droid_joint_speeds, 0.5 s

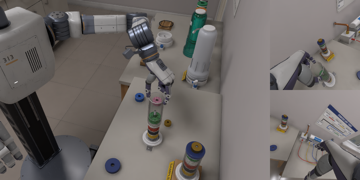R joints 120 60 -76 113 90 -99 52, 472 -257 416, 0 0 -100, 100 0 0, 96, tips 15 -12 123, 21 106 124, 4 106 125, -13 107 122, -28 104 102. L joints 83 50 -65 107 65 -81 60, 591 190 248, 1 -19 -98, -100 -5 0, 33, tips 15 -14 124, 15 -77 125, 7 -45 63, -10 -42 56, -22 -41 51. Torso joints 669. Base. Camera 843 -304 800, -42 60 -68, 81 58 1

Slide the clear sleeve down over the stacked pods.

[-0.01, 0.02, -0.01, 0.03, -0.01, 0.02, 0.01, 0.00, 0.000, 0.000, 0.000, 0.000, 0.000, 0.000, 0.000, 0.000, 0.000, 0.000, 0.000, 0.000, 0.000, 0.000, 0.000, -0.31, 0.05, -0.12, 0.06, -0.29, 0.29, 0.09, 0.82, 0.000, 0.000, 0.000, 0.000, 0.000, 0.000, 0.000, 0.000, 0.000, 0.000, 0.000, 0.000, 0.000, 0.000, 0.000, 0.010, 0.000, 0.000, 0.000]
